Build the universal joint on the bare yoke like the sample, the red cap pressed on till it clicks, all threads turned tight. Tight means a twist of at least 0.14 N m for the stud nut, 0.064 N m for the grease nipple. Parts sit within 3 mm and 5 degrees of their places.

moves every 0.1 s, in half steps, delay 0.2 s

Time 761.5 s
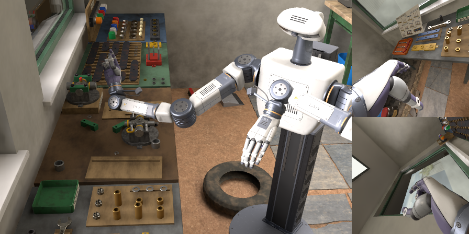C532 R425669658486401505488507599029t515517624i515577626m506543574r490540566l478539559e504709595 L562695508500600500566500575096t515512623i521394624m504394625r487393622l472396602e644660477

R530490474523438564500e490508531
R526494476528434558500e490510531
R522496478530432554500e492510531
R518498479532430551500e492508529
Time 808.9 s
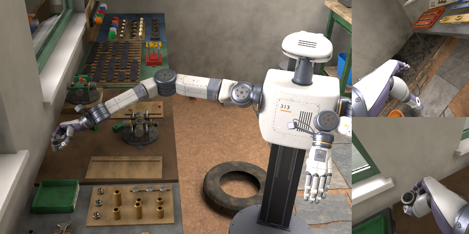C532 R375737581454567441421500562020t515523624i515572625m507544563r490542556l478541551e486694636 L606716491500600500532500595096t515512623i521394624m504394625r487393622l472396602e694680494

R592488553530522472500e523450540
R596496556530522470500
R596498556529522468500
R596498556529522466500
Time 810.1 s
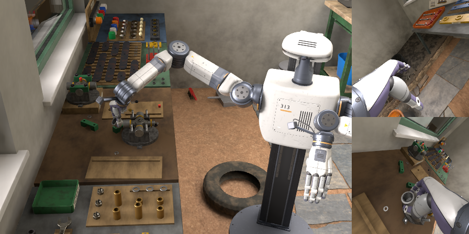C532 R434732617504600501459501591020t515523624i515572625m507544563r490542556l478541551e499668653 L606716491500600500532500595096t515512623i521394624m504394625r487393622l472396602e694680494

R593502563513524457500e526430478
R594502561511524457500e524428470
R592504561511524457500e520446475
R588508561509524459500e515468487
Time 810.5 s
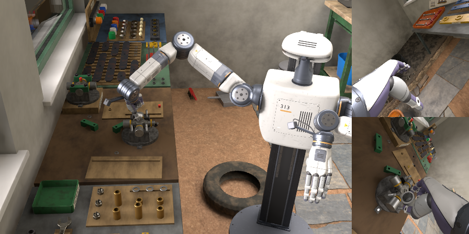C532 R456733630534594508475501597020t516523624i515572625m507544563r490542556l478541551e504657652 L606716491500600500532500595096t515512623i521394624m504394625r487393622l472396602e694681494

R582520556507522462500e507478485
R561546543504516472500e491500483
R536570527503510482500
R511582513501506490500
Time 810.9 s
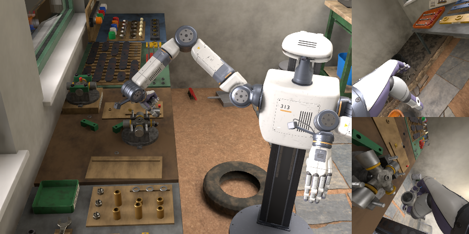C532 R475735642560580505491500600020t516523624i515572625m507544563r490542556l478541551e507648648 L606716491500600500532500595096t515512623i521394624m504394625r487393622l472396602e694680494

R492570505
R486542501
R488516499
R492502499
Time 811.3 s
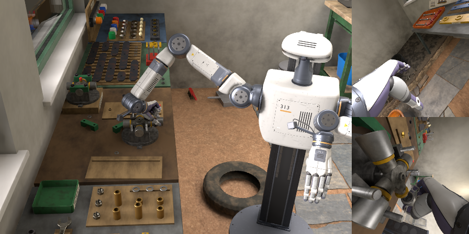C532 R477751644565576503495501600020t516523624i515572625m507544563r490542556l478541551e501656646 L606716491500600500532500595096t515512623i521394624m504394625r487393622l472396602e694681494

Rt503540484m500501500r500501500l500501500
hold
hold
hold
hold
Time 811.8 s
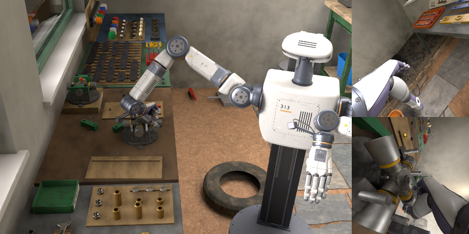C532 R475752644564576503495500600021t516523624i515572625m507545563r490543556l478542551e500658645 L606716491500600500532500595096t515512623i521394624m504394625r487393622l472396602e694681494

hold
R498498498500498498500
R498498498500496496500
R496498500
R494498500
hold
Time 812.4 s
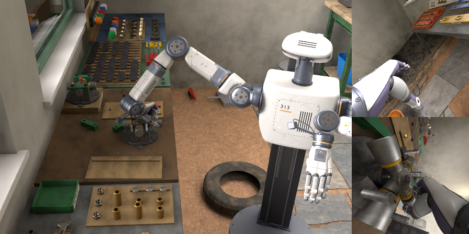C532 R475752644566575504493500600021t516523624i515572625m507545563r490543556l478542551e499658645 L606716491500600500532500595096t515512623i521394624m504394625r487393622l472396602e694681494

hold
R500500500t502540484
hold
R498498500
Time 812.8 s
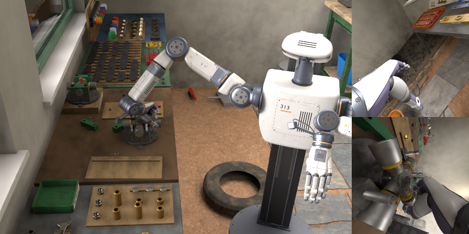C532 R474751644566575504493500600021t516523624i515572625m507545563r490543556l478542551e499659645 L606716491500600500532500595096t515512623i521394624m504394625r487393622l472396602e694681494

R494498500
R488498499
R482498499500500502500
R478498498500498504500
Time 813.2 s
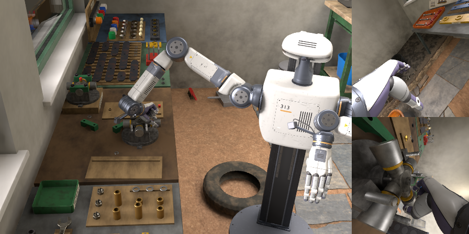C532 R473752644566575504493500600021t515523624i515572625m507545563r490543556l478542551e499659645 L606716491500600500532500595096t515512623i521394624m504394625r487393622l472396602e694681494

R480498498
R484498499500500502500
R490498499
R494498500500500502500
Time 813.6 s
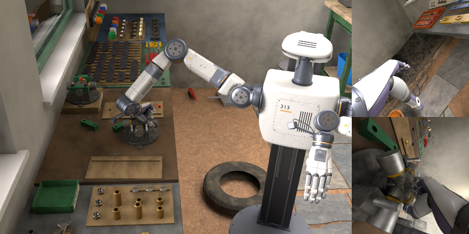C532 R469752644564576504493500600021t515523624i515572625m507545563r490543556l478542551e498661644 L606716491500600500532500595096t515512623i521394624m504394625r487393622l472396602e694681494

hold
hold
Rt502531489i505468488
Rt500511498i501488498
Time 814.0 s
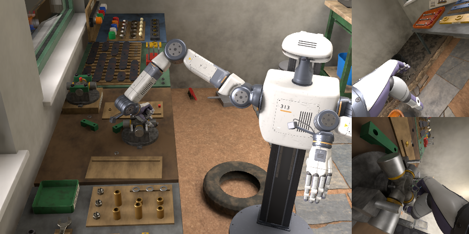C532 R468752644564577504493500600021t515523624i515572625m507545563r490543556l478542551e497661644 L606716491500600500532500595096t515512623i521394624m504394625r487393622l472396602e694681494

R500498498t500499500i500501500
Rt500497500i499503500
Rt500496500i500504500
R500500500t500491500i500507500m500499505r500498503l501498502
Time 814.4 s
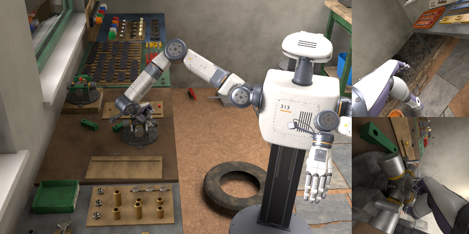C532 R468752644564577504493500600024t515521624i515574626m507545563r490543556l478542551e497661644 L606716491500600500532500595096t515512623i521394624m504394625r487393622l472396602e694681494

Rt500494500m500499506r500497504l500499503
Rt500498500i500501500m500500506r500500505l501498505
Ri500498500m500500506r500500504l500499503
Rm499499505r500500502l501498503
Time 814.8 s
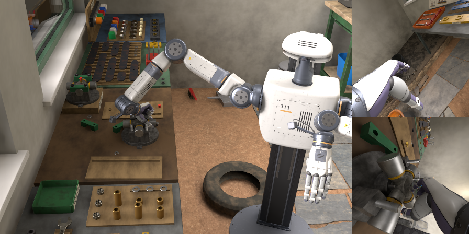C532 R468751644564577504493500600034t515514624i515581626m507544568r490541559l478541553e497661644 L606716491500600500532500595096t515512623i521394624m504394625r487393622l472396602e694681494

Rt500501500r500500502l501499503
Rr500500502
Rm500500501r500500502
R500498500r500500502l500500501
R500490500
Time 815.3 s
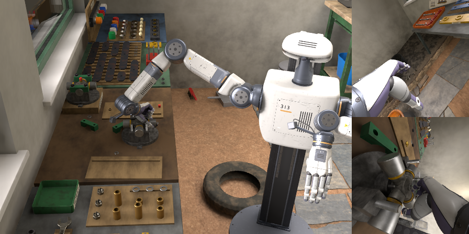C532 R468751644564577504493500600031t515515624i515579626m506543574r490541564l479539558e497661644 L606716491500600500532500595096t515512623i521394624m504394625r487393622l472396602e694681494

R500480500500498500500r500499501
R498466496500492500500r500499501
R497452492500484498500
R495444484502472498500
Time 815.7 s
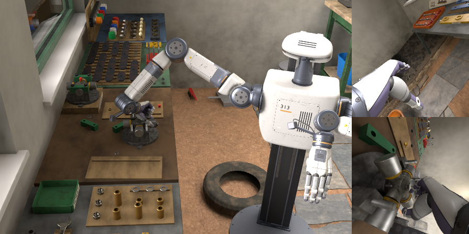C532 R468749644564577505491500600031t515515624i515579626m506543574r490540566l479539559e498660644 L606716491500600500532500595096t515512623i521394624m504394625r487393622l472396602e694681494

R492442477502458498500
R490442473500450496500
R490444473500448496500e526448478
R488452469502450498500e524450472
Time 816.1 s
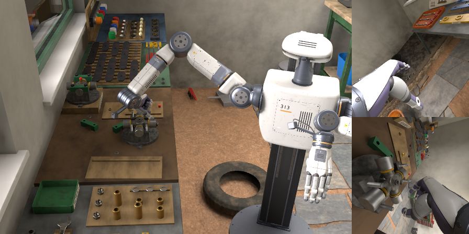C532 R467737640561576521467500595031t515515624i515579626m506543574r490540566l479539559e502653644 L606716491500600500532500595096t515512623i521394624m504394625r487393622l472396602e694681494

R487460461502450498500e519464481
R482476452502448498500
R478492450502448498500
R478508450502450498500
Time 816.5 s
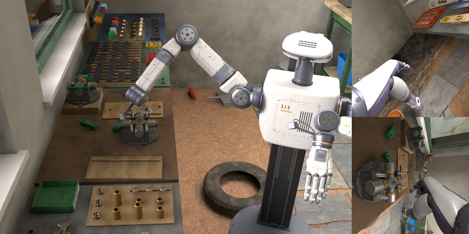C532 R463727634550574544434500575031t515515624i515579626m506543574r490540566l479539559e507644640 L606716491500600500532500595096t515512623i521394624m504394625r487393622l472396602e694681494

R481522454502450498500
R487538461502448498500e488518505
R490550471502448498500e485522509
R492556475502448498500
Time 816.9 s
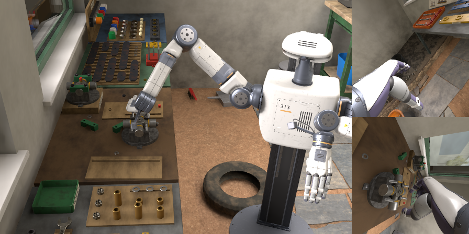C532 R458729624531572562411500545031t515515624i515579626m506543574r490540566l479539559e506644637 L606716491500600500532500595096t515512623i521394624m504394625r487393622l472396602e694680494

R494556479502450500500
R496556480502458500500
R497550484500466500500
R499536492500480500500
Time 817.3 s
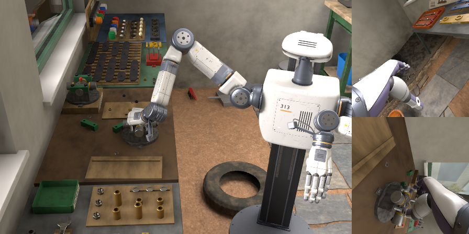C532 R456741619507571570400500509031t515515624i515579626m506543574r490540566l479539559e503648638 L606716491500600500532500595096t515512623i521394624m504394625r487393622l472396602e694680494

R500522498500492500500
R500510500
hold
R500500500
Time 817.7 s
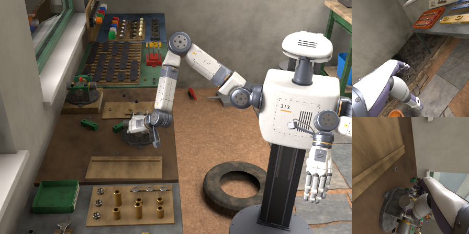C532 R455748618498570571400500497031t515515624i515579626m506543574r490540566l479539559e500651637 L606716491500600500532500595096t515512623i521394624m504394625r487393622l472396602e694680494

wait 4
Rt500512500i500488500
hold
Rt500511500i501486500
Rt500509500i500493500
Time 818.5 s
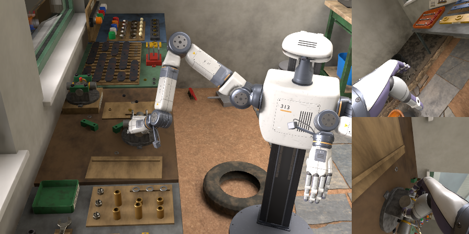C532 R455748618498571571400500497027t515518625i515576626m506543574r490540566l479539559e500651637 L606716491500600500532500595096t515512623i521394624m504394625r487393622l472396602e694680494

Rt500503500i500495500
Rt500504500
Rt500504499i501493498m500500499r500500499l500501500
Rt500502500i500499500m500501500r500501500
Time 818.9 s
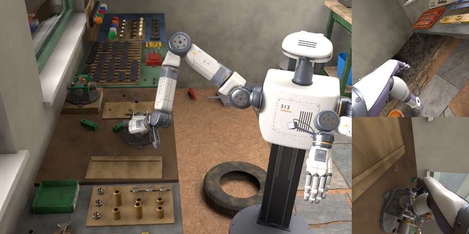C532 R455748618498571571400500497008t515530625i515563626m506543574r490540566l479539559e500651637 L606716491500600500532500595096t515512623i521394624m504394625r487393622l472396602e694680494

Ri500501500r500500501l500500501
Rm500500501r500500501
hold
hold
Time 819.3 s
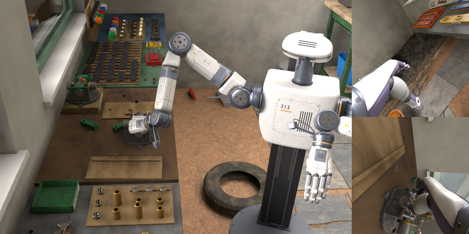C532 R455748618498571571400500497005t515533624i516561626m506544574r490540566l478539559e500651637 L606716491500600500532500595096t515512623i521394624m504394625r487393622l472396602e694680494

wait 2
R500504500500498500500
R500512504
R501514508
R501512510
R499508512
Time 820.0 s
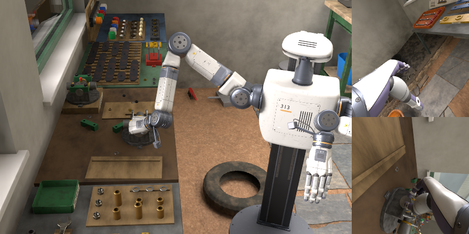C532 R455749618497571571400500496005t515532625i516561625m506544575r490540567l478539560e499652637 L606716491500600500532500595096t515512623i521394624m504394625r487393622l472396602e694680494

R499504514
R499500512
hold
Rt498499500
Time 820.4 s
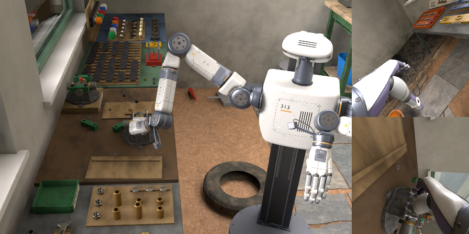C532 R455751620497571571400500496005t516533625i516561625m506544575r490540567l478539560e499652637 L606716491500600500532500595096t515512623i521394624m504394625r487393622l472396602e694680494

R500500504
hold
R500500502i499501500
R500500500t497499499
R500500498
R500500494
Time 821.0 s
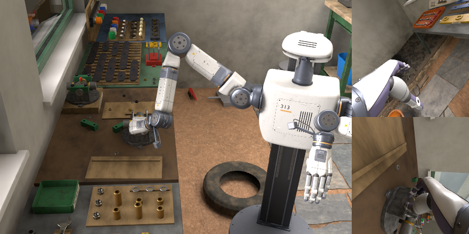C532 R455751620497571571400500496005t516532624i516561625m506544575r490540567l478539560e500652638 L606716491500600500532500595096t515512623i521394624m504394625r487393622l472396602e694680494

R500500494i500499500
Rt501505499i501494498m500500498r500500498l501500499
Rt502511497i502489496m500500497r500500497l501500497
Rt501500500i500499500m501500500r500500499l501500500
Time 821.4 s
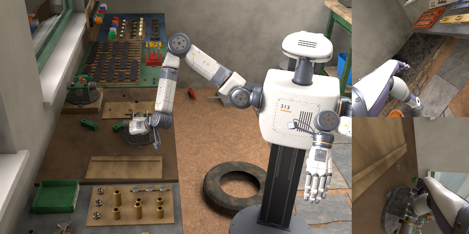C532 R455751620497571571400500496006t514532624i516561625m506544575r490540567l478539560e499652637 L606716491500600500532500595096t515512623i521394624m504394625r487393622l472396602e694680494

Rt501502500i500498500m500500499r500500499l500501499
R500500494t500496502i499504502
R501500486t499479504i498521504m499500500r500500501l500500501
R495494482498502502500t500461502i497541502m500500502
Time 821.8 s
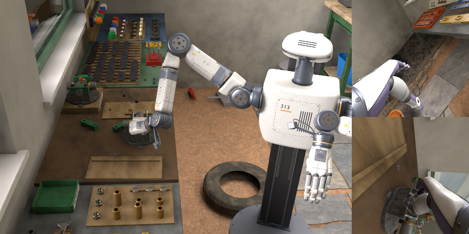C532 R455751620497571571400500496000t515537623i516555624m506544573r490540564l479539558e499652637 L606716491500600500532500595096t515512623i521394624m504394625r487393622l472396602e694680494

R483482483494504502500t501460499i499543498
R466466497488510499500t501472497i501528496r500500501
R446446524480514500500t500486497
R434434545476518502500
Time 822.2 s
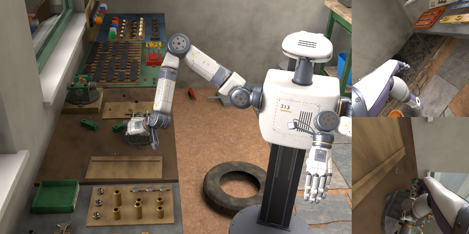C532 R453749616498573569400500498060t515496625i514599626m506544574r490540566l479539559e499653637 L606716491500600500532500595096t515512623i521394624m504394625r487393622l472396602e694680494

R430430553474520502500
R425442556474520502500
R419462562476520504500
R413482566476520504500
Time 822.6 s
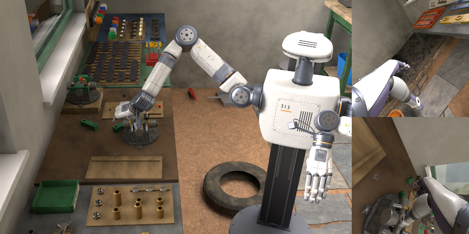C532 R439735625506584554401500512072t515488623i515605624m506544574r490540566l479539559e506647644 L606716491500600500532500595096t515512623i521394624m504394625r487393622l472396602e694680494

R409492567475520506500
R408500569475520508500
R410504569475520508500
R417518564475520510500
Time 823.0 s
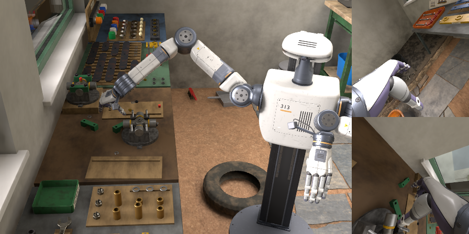C532 R421732638510593536404500527072t515488623i515605624m506544574r490540566l479539559e507651650 L606716491500600500532500595096t515512623i521394624m504394625r487393622l472396602e694680494

R421536558477520510500
R430556553477518510500
R432572553477520512500
R438578547479520512500
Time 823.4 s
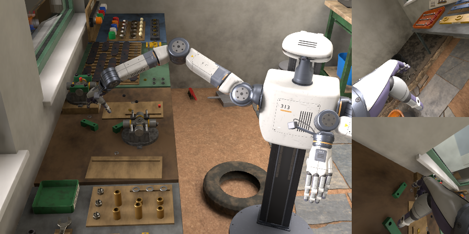C532 R403737651509598518409501541072t515488623i515605624m506544574r490540566l479539559e500664652 L606716491500600500532500595096t515512623i521394624m504394625r487393622l472396602e694680494

R447578542483518513500
R462566529487512509500
R479544514494506506500
R492524503
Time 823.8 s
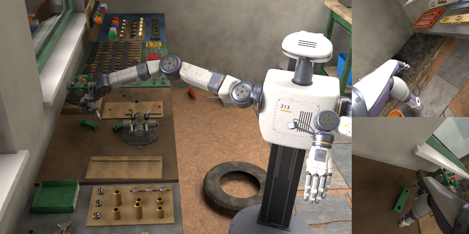C532 R391753660502600502415501552072t515488623i515605624m506544574r490540566l479539559e492682649 L606716491500600500532500595096t515512623i521394624m504394625r487393622l472396602e694680494

hold
R500502500
hold
hold
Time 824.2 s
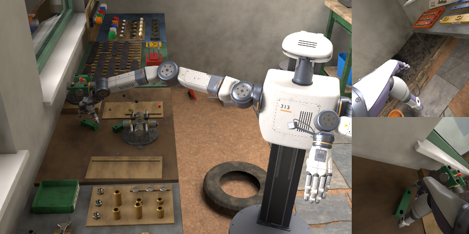C532 R389757661500600500416500554072t515488623i515605624m506544574r490540566l479539559e490688645 L606716491500600500532500595096t515512623i521394624m504394625r487393622l472396602e694680494

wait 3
R502512500500502500500
R502524500
R500530500
R500528502
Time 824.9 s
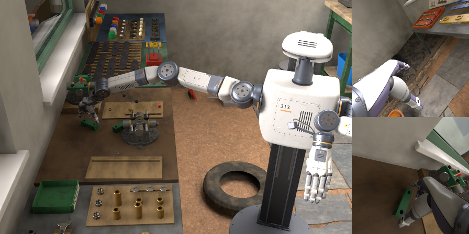C532 R389758661500600500416500554072t515488623i515605624m506544574r490540566l479539559e490688645 L606716491500600500532500595096t515512623i521394624m504394625r487393622l472396602e694680494

R500522500500500502500
R500516500
R500508500
hold
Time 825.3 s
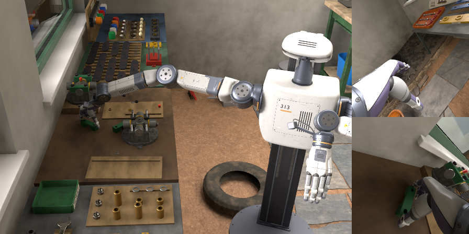C532 R389764661500600500416500554072t515488623i515605624m506544574r490540566l479539559e489691644 L606716491500600500532500595096t515512623i521394624m504394625r487393622l472396602e694680494

hold
Rt500509501
hold
Rt500508501
Rt500515503i500484504m500500499r500500499l500500499
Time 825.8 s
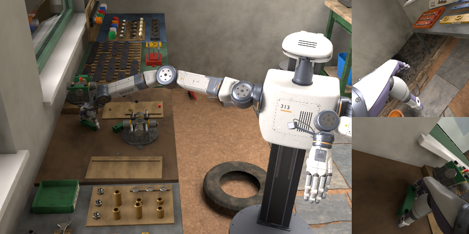C532 R389765662499600500416499554069t515490624i515605624m506544574r490540566l479539559e489691643 L606716491500600500532500595096t515512623i521394624m504394625r487393622l472396602e694680494

Rt501532503i501466505m500500497r500500497l500500497
Rt502547498i502452501l501500497
R502504498t502549498i502456501m500500497r500500497
Rt502550498i502459500m500500497r500500497l501501498
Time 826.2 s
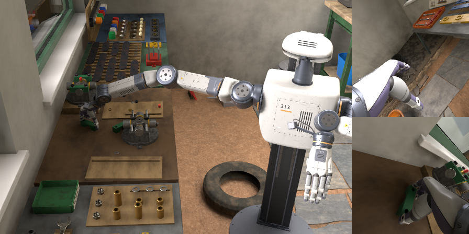C532 R389764662499600500416499554065t515493624i515602625m506544573r490540565l479539558e489691643 L606716491500600500532500595096t515512623i521394624m504394625r487393622l472396602e694680494

Rm500500497r500500497l500500498
Rm500500497r500500497l500500498
Ri502457501m500500497r500500497l500500498
R500500500
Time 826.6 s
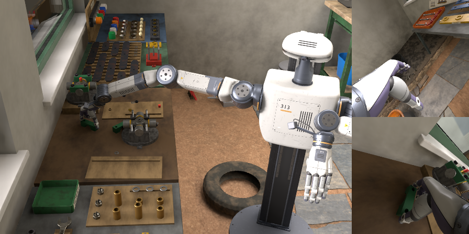C532 R389764662500600500416500554062t515495625i516600625m506544569r490540561l479540555e489691644 L606716491500600500532500595096t515512623i521394624m504394625r487393622l472396602e694680494

R500496500t503547498m500500497r500501498l500501498
R500484500
R502468498
R514448497500496500500t504545498m500501498r499501499l500501499
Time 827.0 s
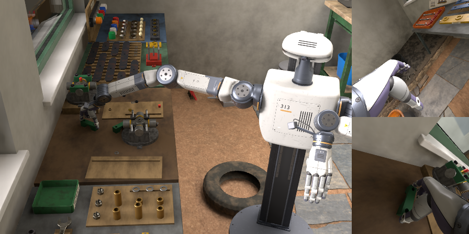C532 R389764661500600500416500554061t514496625i516601625m506544565r490540558l479540553e489691644 L606716491500600500532500595096t515512623i521394624m504394625r487393622l472396602e694680494

R531432488500490500500
R546414479500484502500
R556408472500478502500i500456501r500501499
R565410467500476500500e561410545
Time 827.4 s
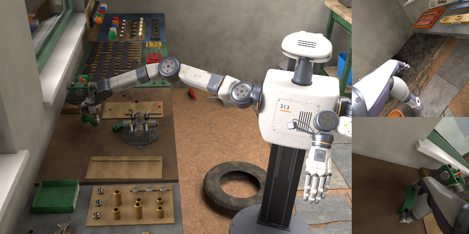C532 R392756660500600500414500552062t515496625i516601625m506545563r490541557l478541551e493682650 L606716491500600500532500595096t515512623i521394624m504394625r487393622l472396602e694680494

R569420465498476498500e561420537
R573440461498478498500e564432535
R581464458498478500500e564440531
R592482455498476500500
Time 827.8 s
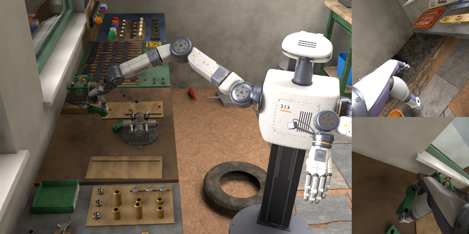C532 R405738653499600500407499537062t516496625i514601625m506545562r490542556l478541551e506663659 L606716491500600500532500595096t515512623i521394624m504394625r487393622l472396602e694681494

R598492451500476498500
R598496451500478498500
R598500451498478500500t500546497i503456501r500501499l500501500
R588500457498480500500
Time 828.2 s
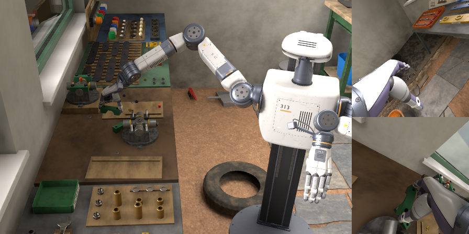C532 R424733644499600501402499521062t517496625i514601625m506545562r490542556l478541551e519651665 L606716491500600500532500595096t515512623i521394624m504394625r487393622l472396602e694680494

R569500465498484498500
R556500470498486498500
R552500474498486498500e533530545
R552504474500488498500e534578579
